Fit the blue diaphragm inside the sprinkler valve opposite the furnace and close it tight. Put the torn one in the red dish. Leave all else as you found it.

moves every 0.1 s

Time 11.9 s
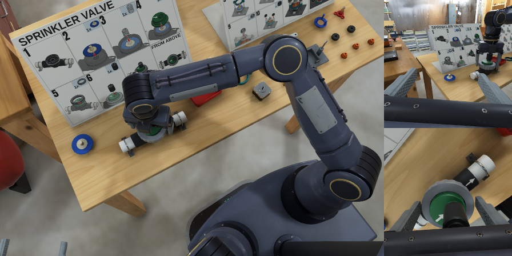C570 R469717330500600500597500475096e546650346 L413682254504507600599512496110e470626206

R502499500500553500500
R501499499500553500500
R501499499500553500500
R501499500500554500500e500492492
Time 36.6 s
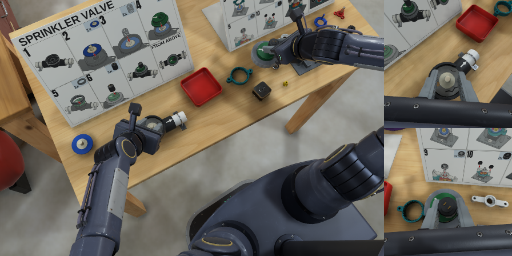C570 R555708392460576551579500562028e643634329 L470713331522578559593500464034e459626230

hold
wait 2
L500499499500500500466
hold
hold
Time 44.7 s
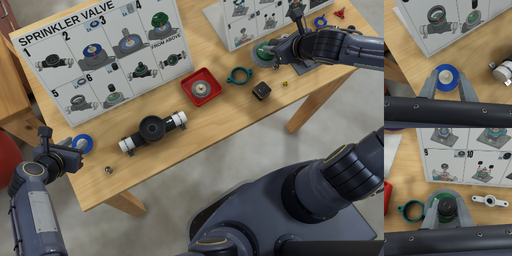C570 R555708392460576551579500562028e643633329 L417718321513577562598499480034e448638224

L500517507500500501500
L501516504
L501512501
L501507500
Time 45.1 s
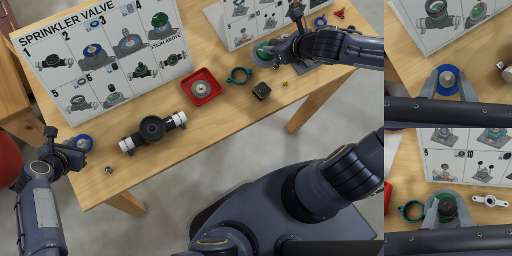C570 R555708392460576551579500562028e643633329 L417725322513577562598500480034e444641226

hold
hold
hold
L501499499500500500466
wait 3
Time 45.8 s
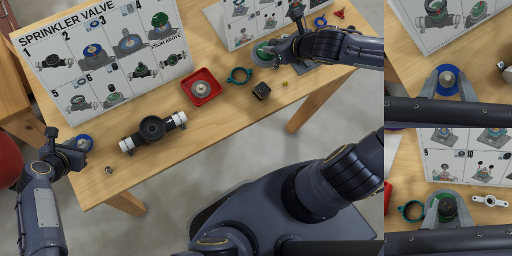C570 R555708392460576551579500562028e643633329 L418725322513577562598500480029e444642226

hold
hold
hold
hold
L500493499e500500498
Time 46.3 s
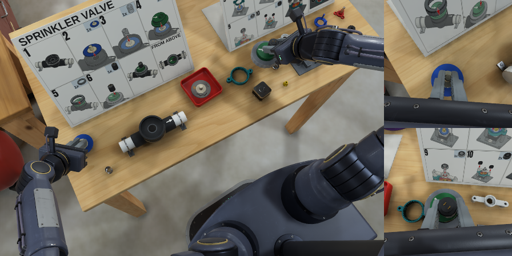C570 R555708392460576551579500562028e643633329 L418725322513577562598500480010e444642226

L500483499e505495497
L502471500e511488498
L505461501
L514461502500501500500
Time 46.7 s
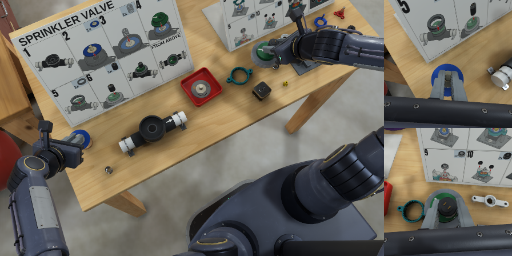C570 R555708392460576551579500562028e643634329 L418712323512578562598500480010e448637225

L528466504500503500500
L541478506500504500500
L548489508500505500500
L552497508500505500500e514488500
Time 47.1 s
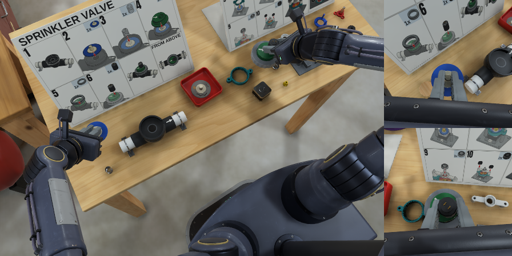C570 R555708392460576551579500562028e643634329 L433705325515578561597500475010e457629225

L553499508500505500500
L553499508500505500500
L554498508500505499500
L551500507500504499500
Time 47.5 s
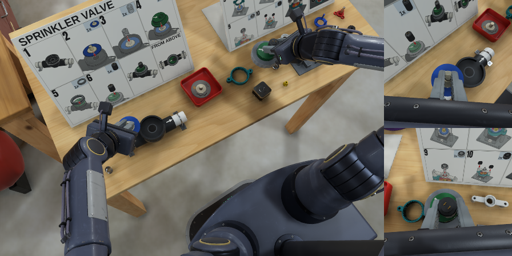C570 R555708392460576551579500562028e643633329 L457705329520578559595500468010e463624226

L547504507501504500500
L536509505501504500500
L520515502
L507515500
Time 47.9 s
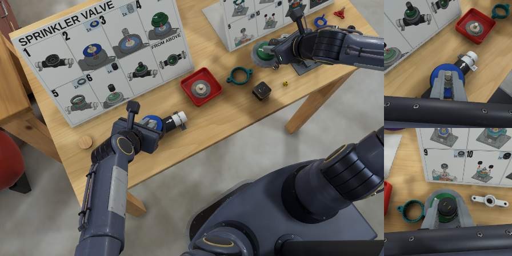C570 R555708392460576551579500562028e643633329 L470710331523577559593500464010e464623229

hold
hold
hold
L500500499
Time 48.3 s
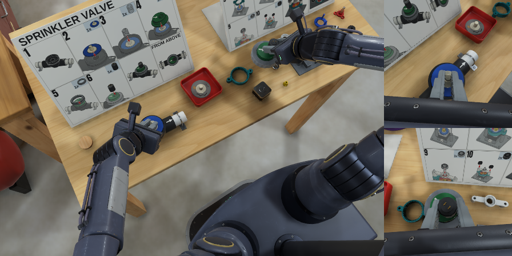C570 R555708392460576551579500562028e643633329 L470711331523577559593500464010e463624230

L499501499
L499502498
L499504498e495504500
L500505499e494504501
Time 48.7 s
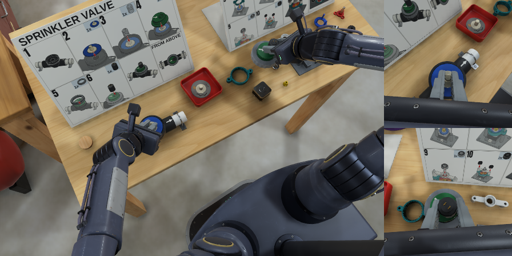C570 R555708392460576551579500562028e643634329 L469712331523577559593500464010e462624230

L501505499e495504502
L501505499
L501506499
L500504499
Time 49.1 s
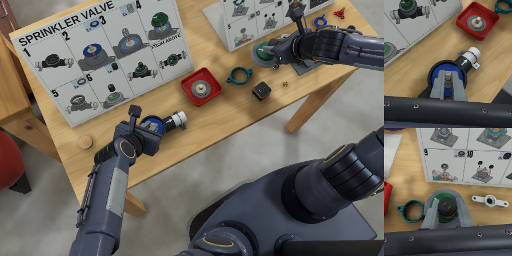C570 R555708392460576551579500562028e643634329 L470714331523577559593500464010e460626231

L500501499
hold
hold
L500500499500500500526
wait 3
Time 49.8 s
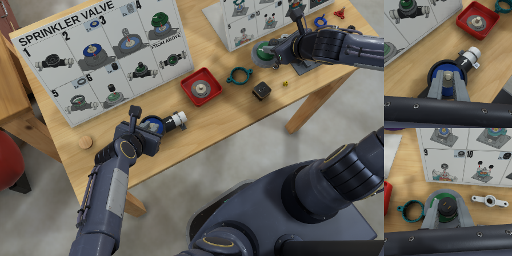C570 R555708392460576551579500562028e643634329 L470715331523577559593500464023e459626231

hold
hold
L500492499
L499481499
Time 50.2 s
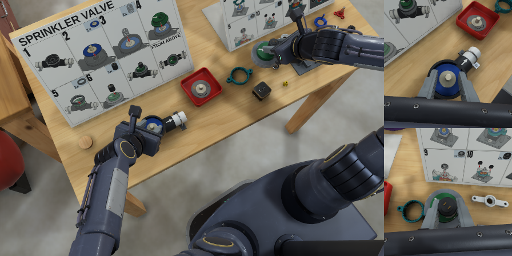C570 R555708392460576551579500562028e643634329 L470714331523577559593500464036e460626230

L492475491500498500500
L479479477499496500500
L467488465499495500500
L462497460500495500500
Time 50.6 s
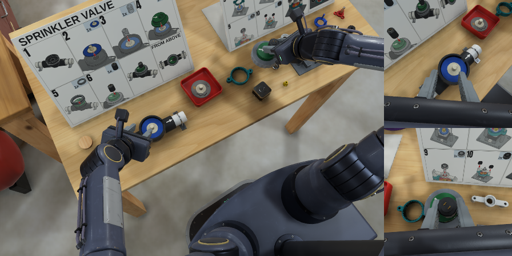C570 R555708392460576551579500562028e643634329 L462706323520578559595500469036e470620223

L460501458500494500500
L459502457499493500500e519493493
L461506459499494500500e510497494
L463512461499494501500e499502493
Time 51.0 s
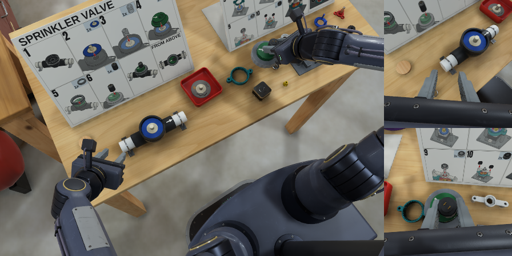C570 R555708392460576551579500562028e643634329 L447706308515578561597500476036e478618220

L474518472500496500500e489507491
L487522485500498500500e482511490
L496520494e483511492
L500510499e492505496
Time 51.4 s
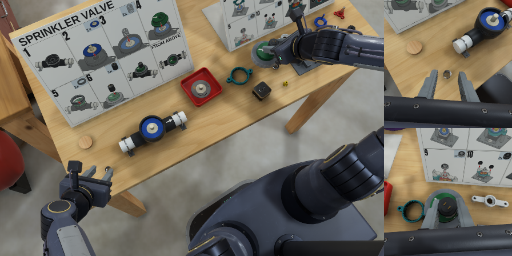C570 R555708392460576551579500562028e643634329 L438715299512578561598500481036e472621216

Le498501499
hold
hold
L501507503
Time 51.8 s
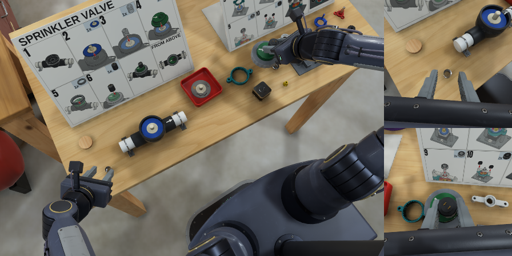C570 R555708392460576551579500562028e643634329 L438716299512578561598500481036e471622216

L502515507
L503520510
L503520509
L502517505
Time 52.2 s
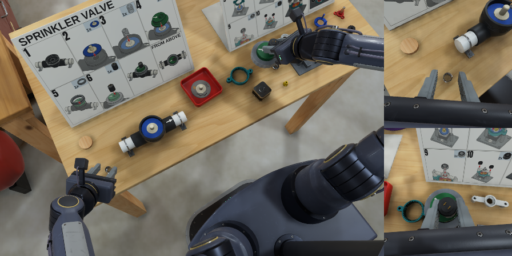C570 R555708392460576551579500562028e643634329 L438723302512578561598500481036e463627216

L502514501
L501508499
hold
hold
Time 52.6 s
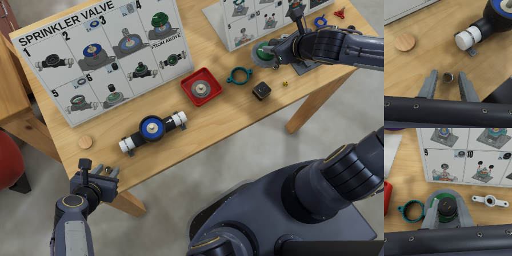C570 R555708392460576551579500562028e643634329 L439727303512578561598500481036e460629216

hold
L501499500500500500464
hold
hold
hold
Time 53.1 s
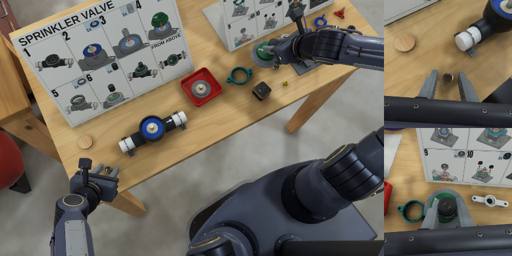C570 R555708392460576551579500562028e643634329 L439727303512578561598500481028e460629216

hold
hold
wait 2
L500494499
L500483499
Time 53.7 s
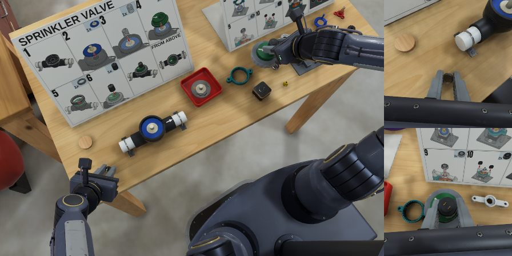C570 R555708392460576551579500562028e643634329 L439727303512578561598500481017e460629216

L501470499
L503461501e531479504
L508459506500501500500e532479507
L516462514500502500500e528482510
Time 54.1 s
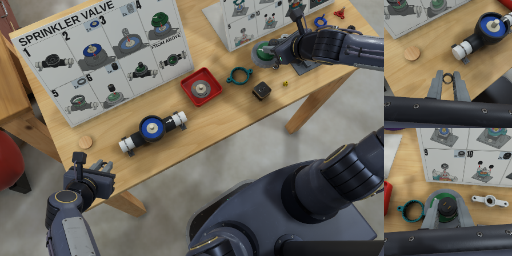C570 R555708392460576551579500562028e643634329 L440713304512579561598500481017e472621218

L527470524500504500500
L535482531500506500500
L539492534501507500500
L540496536501507500500
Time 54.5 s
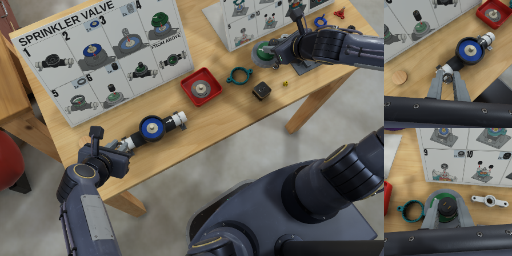C570 R555708392460576551579500562028e643633329 L453704316516579559596500473017e475618221

L539498535501506500500
L538499534500506500500
L531505526500505500500
L519512515
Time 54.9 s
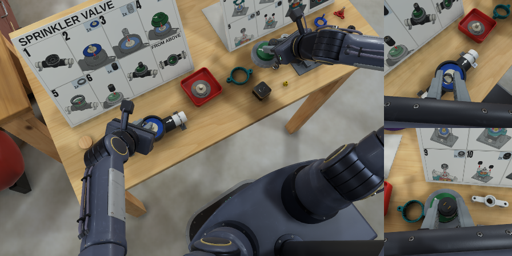C570 R555708392460576551579500562028e643633329 L468705329521579558594500465017e467621227

L508514506e485509507
Le490506502
hold
hold
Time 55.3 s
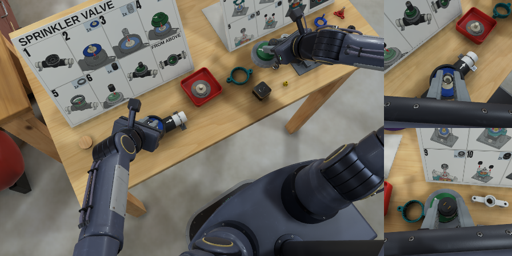C570 R555708392460576551579500562028e643633329 L470708331521579558594500465017e463624229

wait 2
L500500498
L500501498
L501503499
L501504499
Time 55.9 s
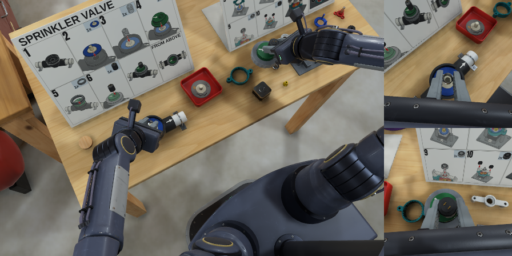C570 R555708392460576551579500562028e643633329 L470709331521579558594500465017e462624229

L500505499
L500505499
L500505499
L501505499
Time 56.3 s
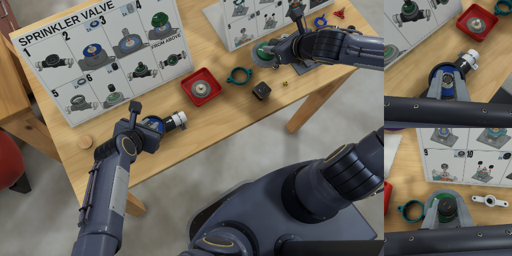C570 R555708392460576551579500562028e643633329 L470711331521579558594500465017e461625230

L501505499
L500505499
L500504499
hold
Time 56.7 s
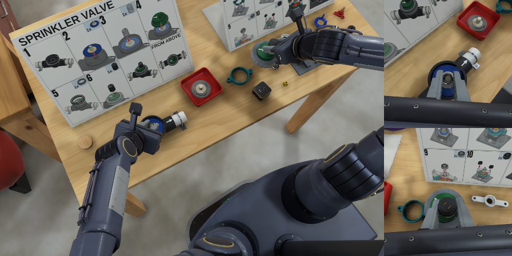C570 R555708392460576551579500562028e643633329 L470714331521579558594500465017e460625231

hold
L501500499500501500525
hold
hold
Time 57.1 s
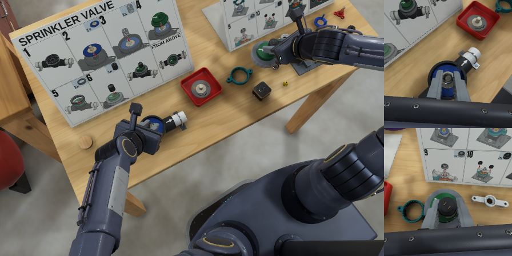C570 R555708392460576551579500562028e643633329 L470714331522579558593500464017e460626231

hold
hold
L500500499
hold
hold
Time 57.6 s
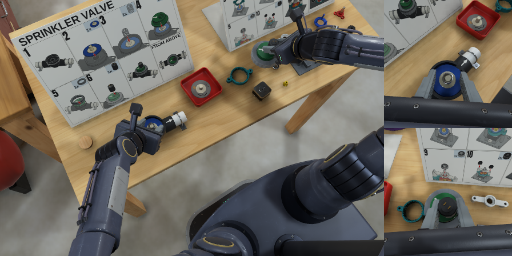C570 R555708392460576551579500562028e643633329 L470714331522579558593500464042e459626231

R498496497 L500495499
R492488493500499500500 L500484499
R484479488500497500500 L497475494500498500500
R477474483500495500500 L489471483500496500500
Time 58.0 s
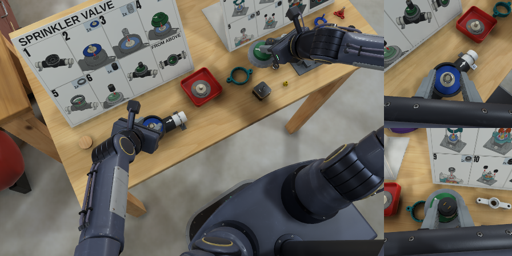C570 R551703389459576550577500564028e642632328 L469707329521579558594500466042e463623229

R472474479500494500500 L480474471500494500500
R467478476500493501500 L474482462500492500500
R461485472500492501500 L471489457499490500500
R458492470500491501500 L469492456499490500500
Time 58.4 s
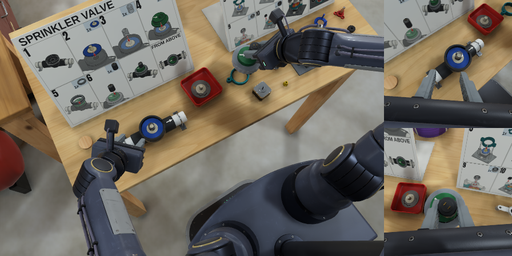C570 R536695379454576545570500571028e636629330 L458700314513579560597500478042e485614223

R457496470501491500500 L470492456500490500500
R456498469500491500500e473500523 L469491455500490500500
R456498468500491500500e472505528 L469492455500490500500
R457499468500490501500 L470492456500490499500
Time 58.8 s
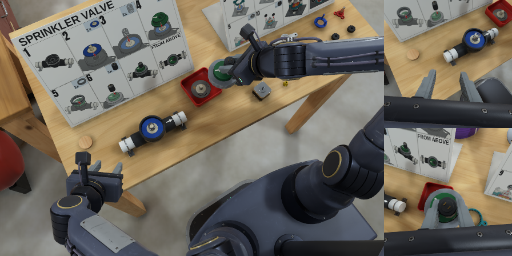C570 R518695367449576539561500579028e625629338 L445697297505579561600501491042e501610229

R457498468500490501500 L474493460500491499500
R456498468500491500500 L479494468499493500500
R457498468500491500500 L486497479499496500500
R457498468500491501500e458511522
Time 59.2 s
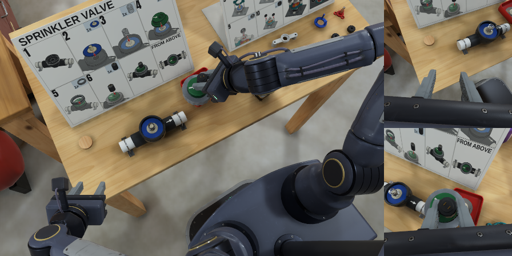C570 R500695354444577532550500587028e609631349 L437695285500579561600500500042e503609231

R459498469500491501500 L499499497500499500500
R458498469500491500500
R457498468500490500500
R458498468500490500500e454511507 L501500499
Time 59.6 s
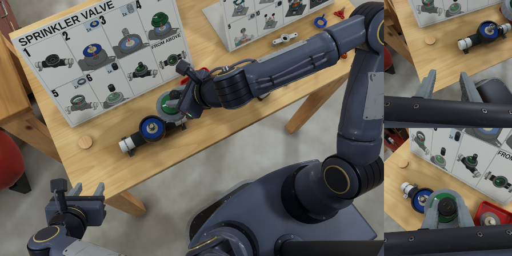C570 R482695341441577524538500593028e591635355 L437695285499579561600500501042e503609231

R461501470500491501500e457512504
R467507475500493501500e463513503
R477514483500495501500
R489517491
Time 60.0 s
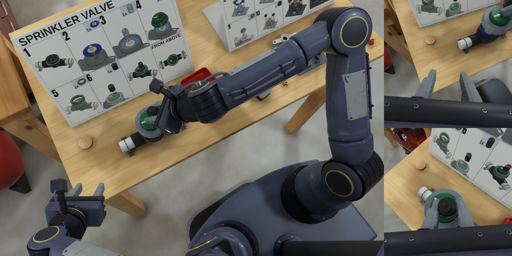C570 R469699332438576519529500596028e575641356 L437695285500579561600500501042e503609231

R498515497
R502509499
hold
hold
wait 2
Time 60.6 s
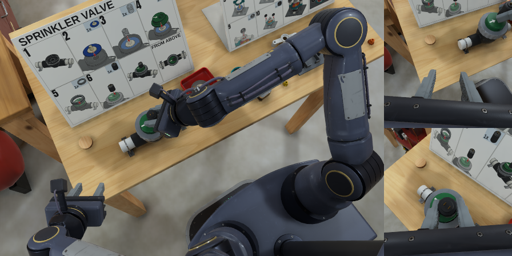C570 R469702332438576519529500596028e573642357 L437695285500579561600500501042e503609231

hold
L502499500
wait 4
R501500499
R501501499
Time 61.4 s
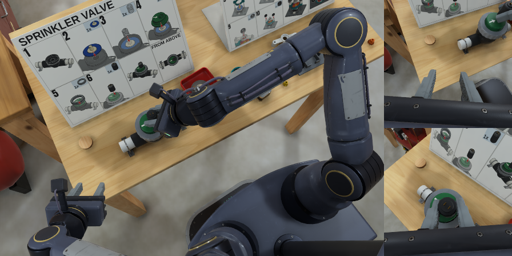C570 R469703332438576519529500596028e573642357 L437695285500579561600500501042e503609231

R501503499
R501504499
R502505499
R502505499
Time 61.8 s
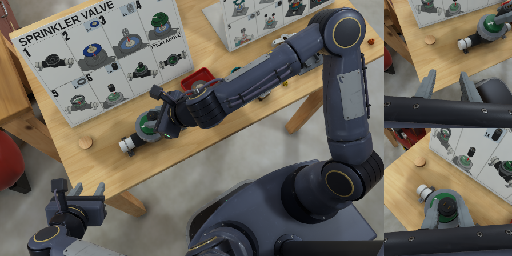C570 R469704332438576519529500596028e573642357 L437695285500579561600500501042e503609231

R502505500
R501505500
R501505500500499500500
R501504500500498500500
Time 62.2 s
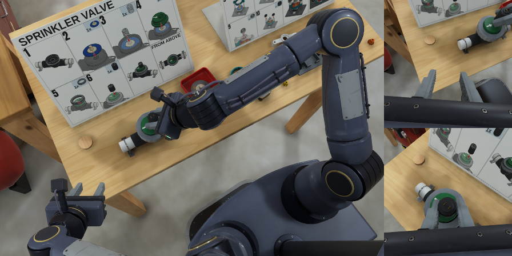C570 R469707332438576518528500596028e572643357 L437695285500579561600500501042e503609231

R501501500
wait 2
R501500500500500500540
R501500500500500500540
R501500500500500500540 L501499500
R501500500501500500540
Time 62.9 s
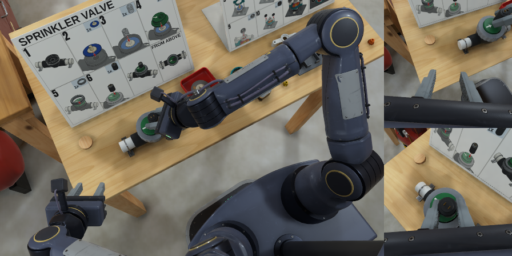C570 R469707332438576517527500596028e572644358 L437695285500579561600500501042e503609231

R501500500501500500540
R501500500500500500540
R501500500500500500540
R501499499500500500540
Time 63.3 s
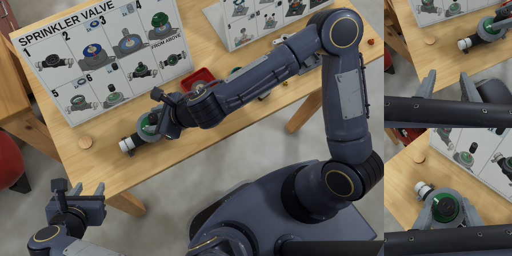C570 R469708332438576517527500596055e572644358 L437695285500579561600500501042e503609231

R501499499500500500540
R501499499500500500530
hold
hold
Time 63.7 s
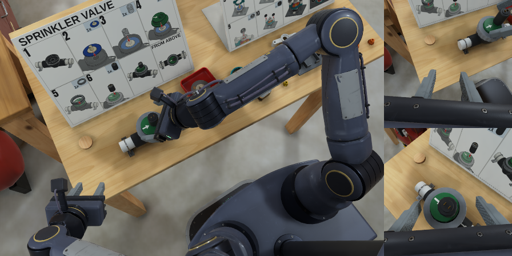C570 R469708332438577518527500596098e572643357 L437695285500579561600500501042e503609231

R501499500500500499500
R500500500499500496500
R500500499498500493500
R500501498497500489500
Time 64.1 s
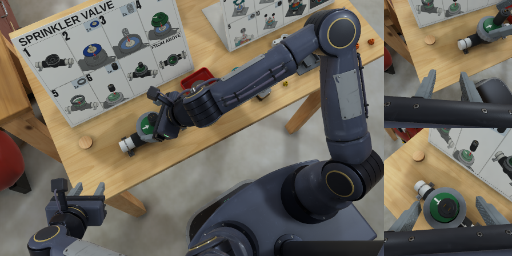C570 R469708332442580517527500596098e571644357 L437695285500579561600500501042e503609231

R500501497496501486500
R500501497495501483500
R501501497495500483500
R501501497495500483500
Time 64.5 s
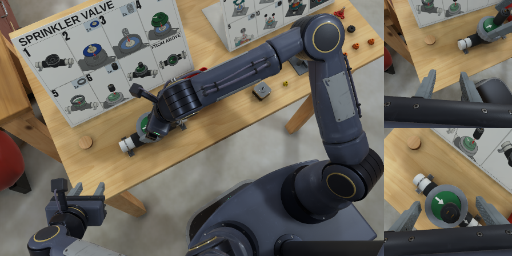C570 R468708331461592511528500596098e563646355 L437695285500579561600500501042e503609231

R501502498496500484500
R501503498496501484500
R501506498496501484500e473515492
R502511497496500485500
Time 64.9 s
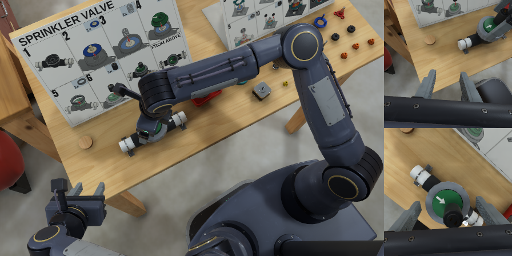C570 R468710330484599505529500596098e552651352 L437695285500579561600500501042e503609231

R503515498496500487500
R504514499497500490500
R504511499498500493500
hold
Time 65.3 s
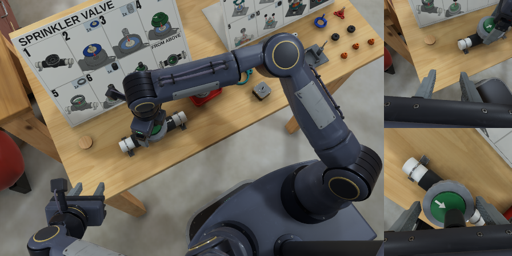C570 R469716330499600500528500596098e545656350 L437695285500579561600500501042e503609231

R501501500
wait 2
R501499500500500500460
R501499500500500500460
R501499499500500500460
